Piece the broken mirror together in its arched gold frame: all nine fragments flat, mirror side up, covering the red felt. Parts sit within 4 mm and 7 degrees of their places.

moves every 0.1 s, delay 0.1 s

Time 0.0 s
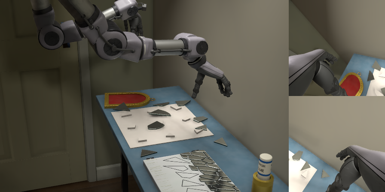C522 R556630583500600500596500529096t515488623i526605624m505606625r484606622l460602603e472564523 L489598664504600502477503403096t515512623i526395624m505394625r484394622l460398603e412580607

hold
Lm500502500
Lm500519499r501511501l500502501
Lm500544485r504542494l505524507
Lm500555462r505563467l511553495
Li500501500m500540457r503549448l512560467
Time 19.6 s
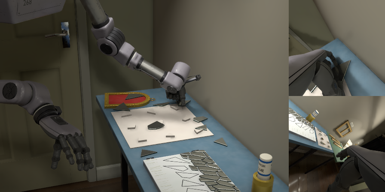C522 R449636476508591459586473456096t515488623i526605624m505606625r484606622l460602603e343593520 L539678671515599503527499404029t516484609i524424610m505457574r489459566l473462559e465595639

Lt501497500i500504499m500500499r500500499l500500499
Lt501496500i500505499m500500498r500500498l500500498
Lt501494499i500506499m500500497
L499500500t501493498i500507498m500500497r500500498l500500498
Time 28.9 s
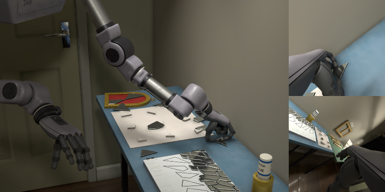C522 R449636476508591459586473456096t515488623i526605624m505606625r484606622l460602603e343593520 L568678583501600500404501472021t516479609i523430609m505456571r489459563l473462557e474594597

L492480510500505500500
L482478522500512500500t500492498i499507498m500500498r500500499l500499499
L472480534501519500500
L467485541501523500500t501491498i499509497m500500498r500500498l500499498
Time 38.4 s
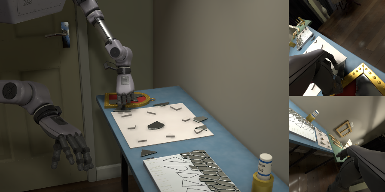C522 R449636476508591459586473456096t515488623i526605624m505606625r484606622l460602603e343593520 L473673658503598522496478598007t516471609i522441610m505457574r489460566l473462560e429555691

Lt500497500i500505500
Lt500496500i500505500
Lt500496500i500505500
Lt500496500i500505500
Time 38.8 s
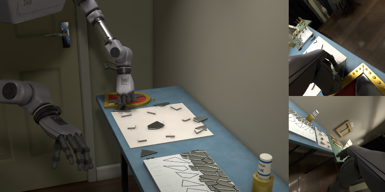C522 R449636476508591459586473456096t515488623i526605624m505606625r484606622l460602603e343593520 L473673658503598522496478598000t516467609i521447610m505457574r489460566l473462560e429555691

Lt500500499i501493500
L500499500t500505500i501488500
L500498500t499509501i501486500
Lt500510501i501488500
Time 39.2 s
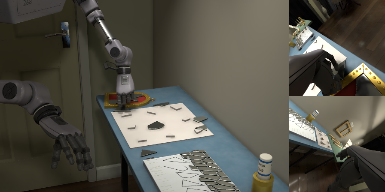C522 R449636476508591459586473456096t515488623i526605624m505606625r484606622l460602603e343593520 L473672658503598522496478598008t516470609i522437610m505457574r489460566l473462560e430554691

L500498500t500508499i501489500
L500498500t500510500i501489500
Lt500511503i501490503
L500499500
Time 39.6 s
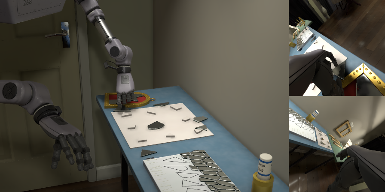C522 R449636476508591459586473456096t515488623i526605624m505606625r484606622l460602603e343593520 L473672658503598522496478598028t515482610i524423611m505457574r489460566l473462560e430553692

L500498500
L500498500
L500498500
L500498500
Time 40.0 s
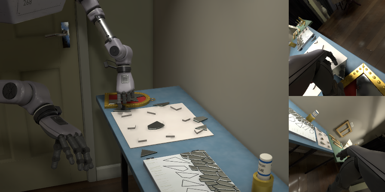C522 R449636476508591459586473456096t515488623i526605624m505606625r484606622l460602603e343593520 L473671658503598522496478598034t515487612i524420613m505457574r489460566l473462560e431552692

L500497500
L500494499
L500495498498498500500
L500503497496494500500
